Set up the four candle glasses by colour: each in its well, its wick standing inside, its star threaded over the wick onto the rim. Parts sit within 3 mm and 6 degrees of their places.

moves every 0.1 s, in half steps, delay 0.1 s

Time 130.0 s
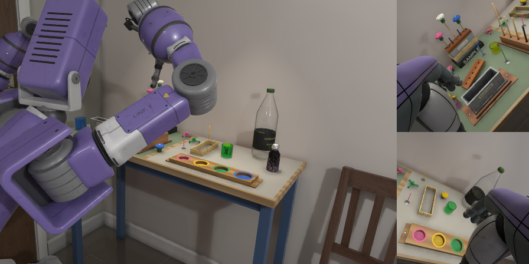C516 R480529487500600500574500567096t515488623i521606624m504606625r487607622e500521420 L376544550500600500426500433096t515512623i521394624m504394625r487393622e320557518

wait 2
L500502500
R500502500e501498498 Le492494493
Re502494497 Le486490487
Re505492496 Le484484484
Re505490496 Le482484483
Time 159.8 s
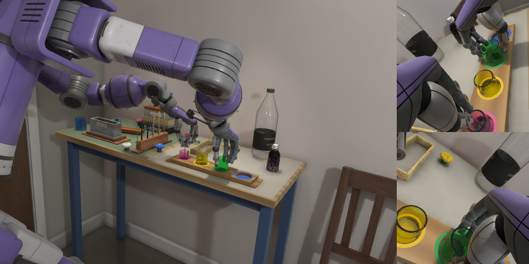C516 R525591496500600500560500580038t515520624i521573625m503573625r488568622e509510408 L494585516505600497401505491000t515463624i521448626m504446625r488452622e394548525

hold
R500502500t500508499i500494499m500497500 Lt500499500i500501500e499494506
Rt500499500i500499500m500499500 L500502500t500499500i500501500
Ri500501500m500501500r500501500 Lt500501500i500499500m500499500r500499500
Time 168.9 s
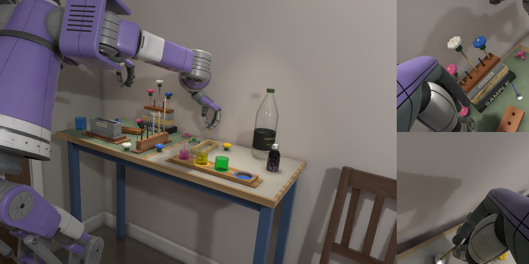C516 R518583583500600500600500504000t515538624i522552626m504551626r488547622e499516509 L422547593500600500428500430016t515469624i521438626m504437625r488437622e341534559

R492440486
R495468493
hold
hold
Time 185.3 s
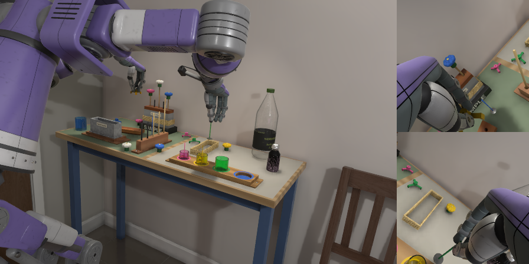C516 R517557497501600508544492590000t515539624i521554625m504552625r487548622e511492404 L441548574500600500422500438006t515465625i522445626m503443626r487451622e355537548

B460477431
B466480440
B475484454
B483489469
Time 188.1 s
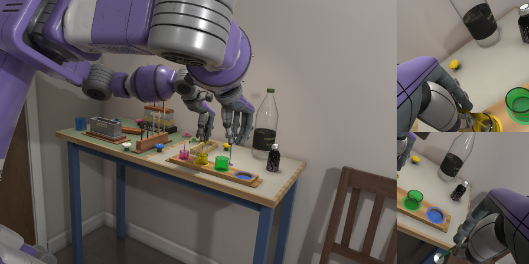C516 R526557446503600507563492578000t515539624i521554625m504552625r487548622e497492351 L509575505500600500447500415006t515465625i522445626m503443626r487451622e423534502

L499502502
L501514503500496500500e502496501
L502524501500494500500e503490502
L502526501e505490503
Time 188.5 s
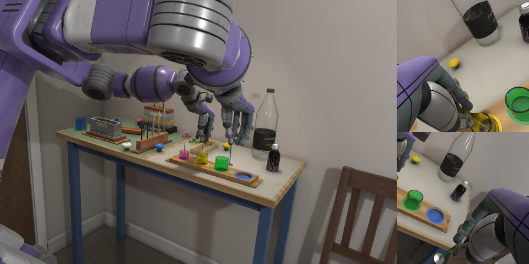C516 R526557446503600507563492577000t515539624i521554625m504552625r487548622e497492351 L510576506500600500448500414006t515465625i522445626m503443626r487451622e423534502

L500524500e501494505
L499526502e500496504
L500528500e502494504
L500528500e502494504
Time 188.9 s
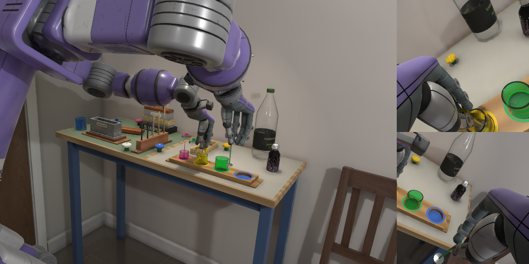C516 R526557446503600507563492577000t515539624i521554625m504552625r487548622e497492351 L510582506500600500449500414006t515465625i522445626m503443626r487451622e423533503

L500524500e502496501
L500516500e502496501
L500512500e502496501
Le502498501
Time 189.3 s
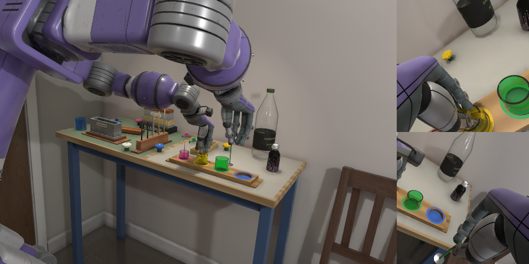C516 R526557446503600507563492577000t515539624i521554625m504552625r487548622e497492351 L510586505500600500449500414006t515465625i522445626m503443626r487451622e423532503

hold
hold
L500502500t500497499i499502499m500502499
Lt500499500i500501500m500501500e502492504
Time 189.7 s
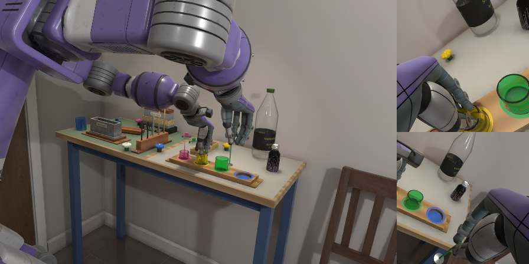C516 R526557446503600507563492577000t515539624i521554625m504552625r487548622e497492351 L510586506500600500449500414006t515465625i522445626m503443626r487451622e423531503

Lt500501500i500499500m500499500r500499500
L500502500t500501500i500498500m500498500r500498500
Lt500502500i500497500m500497500r500497500
R501500503 L500498500t500503500i500497500m500496500r500496500
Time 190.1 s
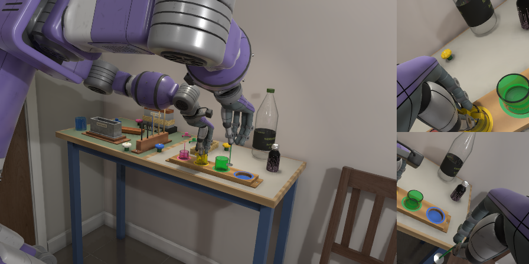C516 R526557446503600507563492577000t515539624i521554625m504552625r487548622e497492351 L510587506500600500449500414009t515467625i522443626m503441626r487449622e424530504

R499502513 L500480500t500508500i500491500m500491500r500489500e503484511
R500506528500498500500 L500460500t500512499i500487499m500488499r500480500e506472517
R499508541 L500440500t500514499i500484499m501487499r500478500e507456523
R500510548500498500500 L494434503t500516500i500483500m501485500e503456527
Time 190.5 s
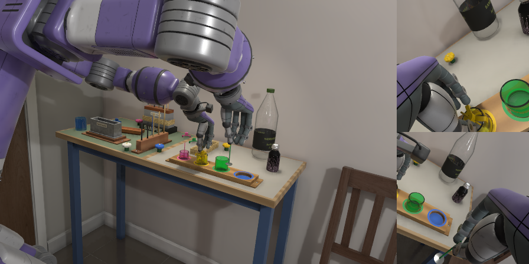C516 R526557450503600507562492578000t515539624i521554625m504552625r487548622e499494353 L510582505500600500449500414031t515477625i522432625m503430625r487433622e424527506

R499510553500498500500 L466442522499498502500t500512500i499486500m500487500r500486500e477468547
R499510553500498500500 L434460542499496502500m500492500e447488567
R499510553500496500500 L414466556500494500500e428494576
R499510553 L408466558500494500500e420492574
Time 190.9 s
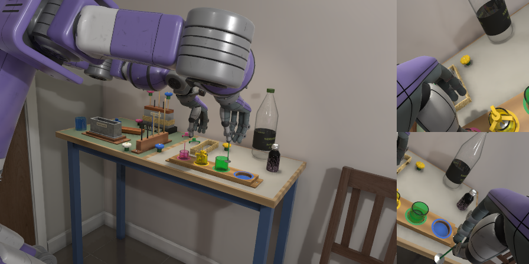C516 R526559460503600507561493579000t515539624i521554625m504552625r487548622e505500362 L501571511500600500451500413059t515490625i521416625m504416625r487416622e419521515

R499510553501498498500 L406464558499494502500e418490565
R499510553501498498500 L406466558499494502500e417488558
R499512553 L408468558499494502500e414488552
R499512553500496500500 L407470559499494502500e410486547
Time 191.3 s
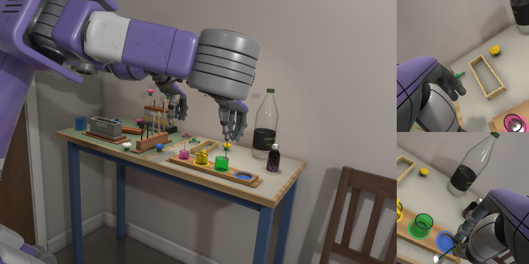C516 R526562471503600508559492580000t515539624i521554625m504552625r487548622e510506371 L482564523501600500455500411060t515491624i521415625m504416625r487415622e403519529

R499510553 L406472561499494502500e407484541
R499510553500498500500 L405476560500494500500e405484532
R500512551500498500500 L406482558500494500500e403486524
R500510551 L406486558499494502500e401486519
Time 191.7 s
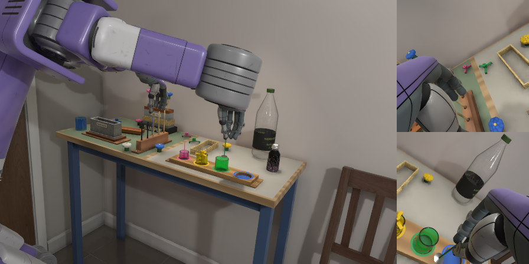C516 R526564482502600507558493581000t515539624i521554625m504552625r487548622e513511382 L463558536501600500458500409060t515491624i521415625m504416625r487415622e383516538

R500510551501498498500 L406492558499494502500e401486512
R500510551501496498500 L405494560500494500500e399488503
R499508541 L405500560500494500500e397494493
R498506531 L402504561499492502500
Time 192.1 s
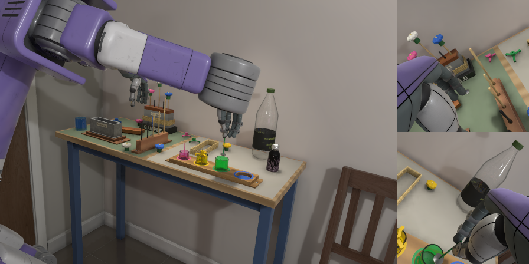C516 R526566493503600508556492583000t515539624i521554625m504552625r487548622e515515392 L443556548501600500462500407060t515491624i521415625m504416625r487415622e362514541

R500502516 L405510560501494503500
L405514560502494501500
L406518558500494500500
L406522558500494500500
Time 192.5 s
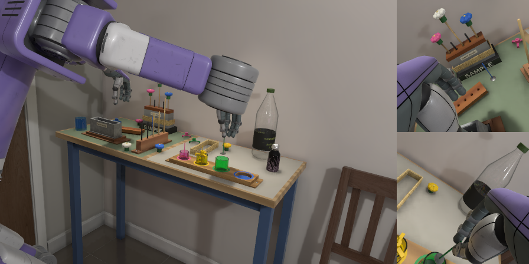C516 R526567496503600508556492583000t515539624i521554625m504552625r487548622e515516396 L421559562500600500467500406060t515491624i521415625m504416625r487415622e337511536

L406528558500494500500
L406532558500494500500
L408534558500494500500
L411536557500494500500
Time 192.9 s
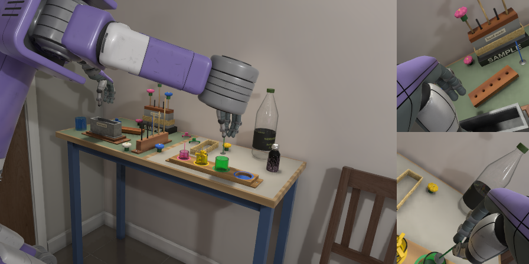C516 R526567496503600508556492583000t515539624i521554625m504552625r487548622e515516396 L402565574500600500471500404060t515491624i521415625m504416625r487415622e322507529

L409538556500494500500
L410538554500494500500
L409540556502492501500
L412540555
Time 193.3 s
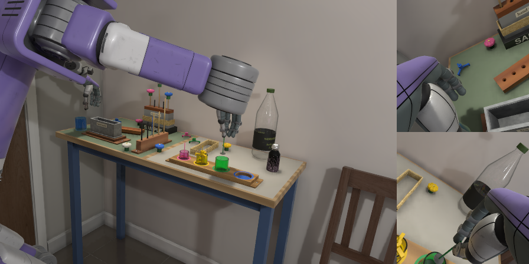C516 R526567496503600508556492583000t515539624i521554625m504552625r487548622e515516396 L386572585500600499474499403060t515491624i521415625m504416625r487415622e316504525

L427532545500496500500
L445520535500496500500
L471508518
hold
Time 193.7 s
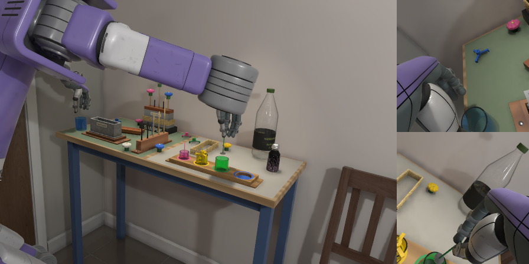C516 R526567496503600508556492583000t515539624i521554625m504552625r487548622e515516396 L372578593500600500477499403060t515491624i521415625m504416625r487415622e313503523

L500500500
hold
R500504500499500502500 L500504500
R500522500495500501500 L500518500
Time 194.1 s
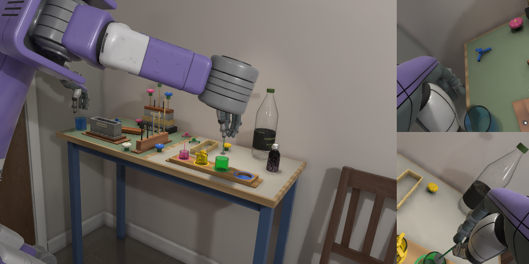C516 R526567496503600508556492583000t515539624i521554625m504552625r487548622e515516396 L372578594500600500478500403060t515491624i521415625m504416625r487415622e313503523

R500542500492500502500 L502536501
R500554500493500500500 L503546499
R500554500 L503544499
R500544500 L500534500e511506509
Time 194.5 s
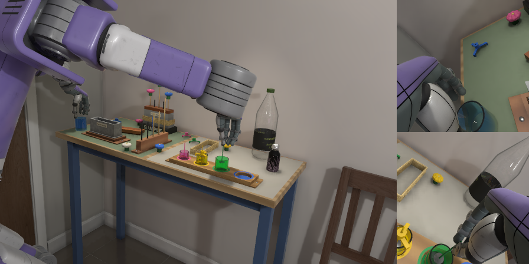C516 R526575495502600503556496583000t515539624i521554625m504552625r487548622e514518398 L372585594500600500478499403060t515491624i521415625m504416625r487415622e315505524

R498532499 L500526500
R500518500 L499514502
R500512500 L498512499
hold
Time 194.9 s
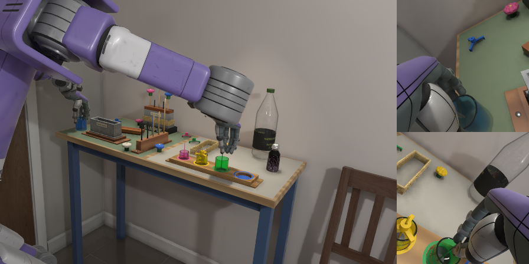C516 R526581495502600503556496583000t515539624i521554625m504552625r487548622e513521399 L372590594500600500478500403060t515491624i521415625m504416625r487415622e316507525

L500502500
hold
R500500500
Lt500496500i500503500m500503500r500503500
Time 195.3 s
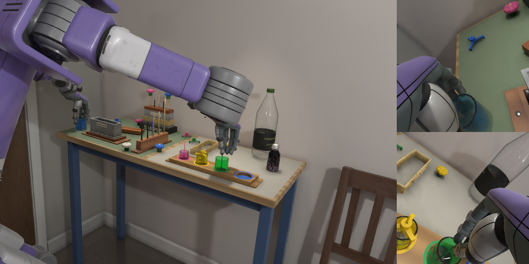C516 R526582495502600503556496583000t515539624i521554625m504552625r487548622e513521399 L372590594500600500478500403060t515491624i521415625m504416625r487415622e317507525

R500502500i500499500 Lt500494500i500505500m500505500r500505500
Rt500499500i500501500r500501500 L500502500i500505500m500505500r500505500
Rt500498500i500502500m500502500r500502500 Lt500496500i500505500m500505500r500505500
Rt500497500i500503500m500503500r500503500 Lt500496500i500505500m500505500r500505500
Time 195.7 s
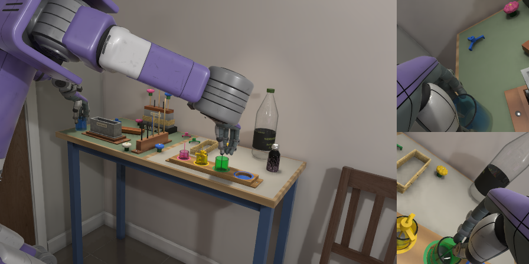C516 R526582495502600503556496583000t515539624i521554625m504552625r487549622e513521399 L372590594500600500478500403050t515485624i521420625m504421625r487420622e317507525

Rt500496500i500504500m500506500r500505500 Lt500496500i500505500m500505500r500505500
Rt500494500i500506500m500509500r501508499 Lt500501500i501500500m499500500r500505500
Ri500505500r501507499 Lt500494499i500502500m500501500
Rr500508500 L500496500t501487498i500505499m500502499
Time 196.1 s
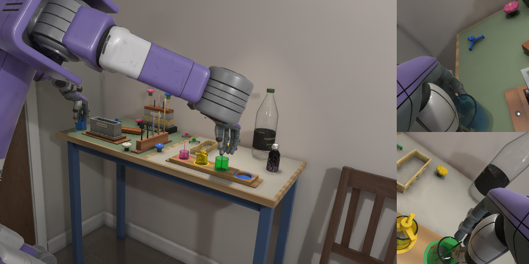C516 R526582495502600503556496583012t515533624i521560625m504560625r488556621e513521399 L372591594500600500478500403047t515485625i521423625m504423625r487427622e317507525

R500492500499500502500r499506501 L500476500t501484497i500508499m500504499
R500482500 L503450499m500505499
R500472500499500502500 L507424495501502498500t501485498i499510499m500507499r500502500
R500470500497500501500 L517412487500504500500i499511499
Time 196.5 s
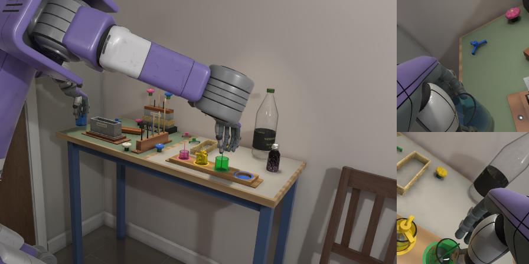C516 R526580495501600503556497583016t515532624i521562625m504562625r487563622e513521399 L372584594500600500478500403044t515482624i521423625m504423625r487428622e315505525

R502470501497500501500 L540418468500512500500
R502470501497500501500 L561430450500518500500
R500470500 L577444439500522500500
R500470500499500502500 L582456435500524500500
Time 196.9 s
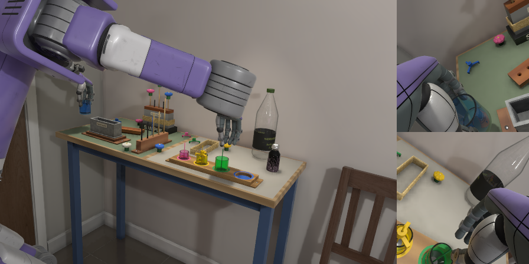C516 R526573495501600501556499583016t515532624i521562625m504562625r487563622e514518399 L381568586500600500469500405044t515483624i521424626m503424626r487430622e312501522

R500476500 L590468430498526499500
R500482500497500501500 L591476428498526499500
L591484428498526499500
L590488430500524500500
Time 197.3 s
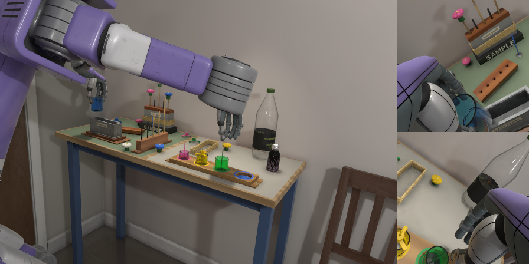C516 R526569495500600500556500583016t515532624i521562625m504562625r487563622e515516399 L399562571500600500452500412044t515483624i521424626m503424626r487430622e315502525

L591488428500526500500e546518532
L591486428500526500500
L590482430498526499500
L586482432498524499500
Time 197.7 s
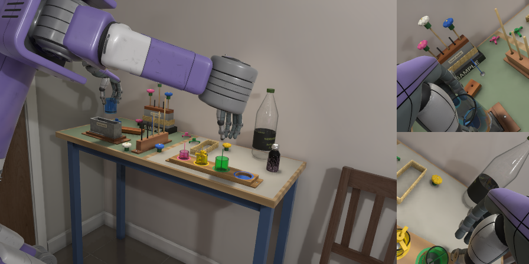C516 R526569495500600500556500583016t515532624i521562625m504562625r487563622e515516400 L418559556500600501437500422044t515483624i521424626m503424626r487430622e325506531

L570480444500520500500
L553484457500516500500
L526490478
hold
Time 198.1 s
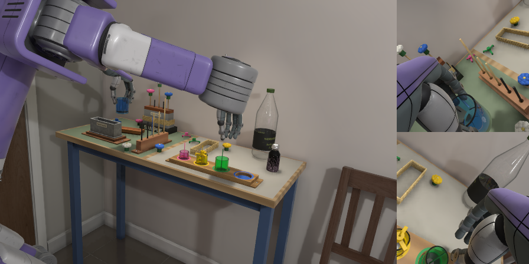C516 R526569495500600500556500583016t515532624i521562625m504562625r487563622e515516400 L431556545500600500427500432044t515483624i521424626m503424626r487430622e337510536

hold
hold
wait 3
L501500503
hold
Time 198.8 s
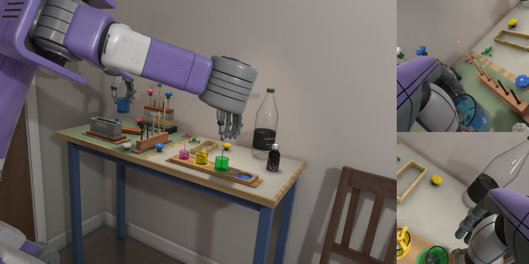C516 R526569495500600500556500583016t515532624i521562625m504562625r487563622e515516399 L432555545500600500427500432044t515483624i521424626m503424626r487430622e338511537

L500500500
hold
hold
B502497493
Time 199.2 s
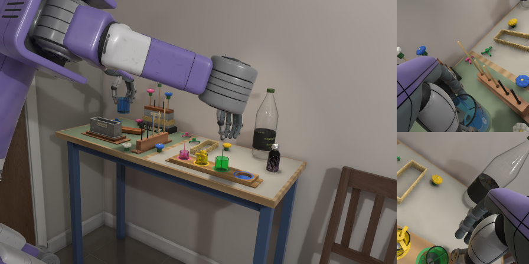C516 R526569495500600500556500583016t515532624i521562625m504562625r487563622e515516399 L432555545500600500427500432044t515483624i521424626m503424626r487430622e338511537

B504492480
B507486463
B509480450
B511476439
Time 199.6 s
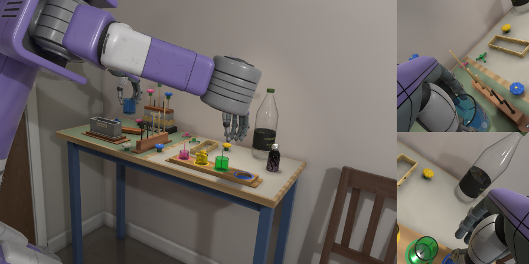C516 R533568488500600500560500580016t515532624i521562625m504562625r487563622e517516392 L441555542500600500424500435044t515483624i521424626m503424626r487430622e347511539

B512473431
B513471425
B513470424
B513469423
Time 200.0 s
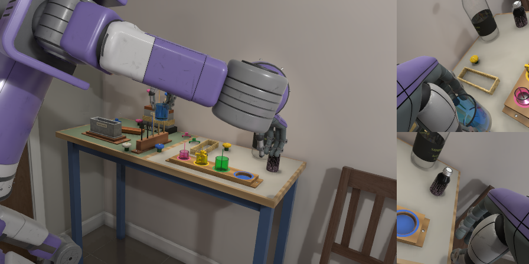C516 R555569456500600500574500567016t515532624i521562625m504562625r487563622e520516365 L475556527500600500413500451044t515483624i521424626m503424626r487430622e382511541

B512472430
B511475437
B509479445
B507484459
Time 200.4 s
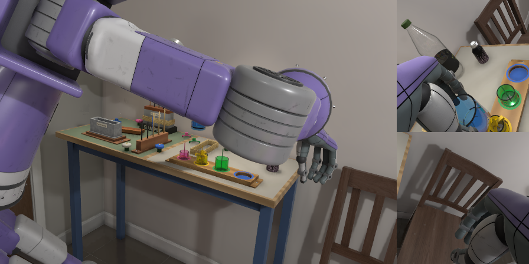C516 R572569413500600500587500549016t515532624i521562625m504562625r487563622e518516330 L510555500500600500404500472044t515483624i521424626m503424626r487430622e426511534

B505490473
hold
hold
hold
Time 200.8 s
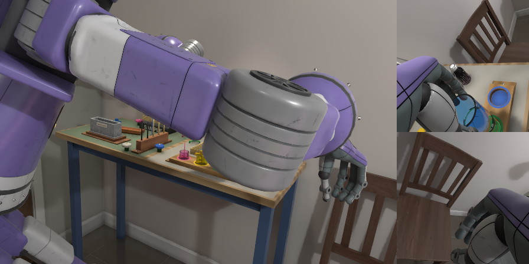C516 R575569400500600500590500543016t515532624i521562625m504562625r487563622e516516323 L519555491500600500402500479044t515483624i521424626m503424626r487430622e434511532

hold
hold
hold
hold
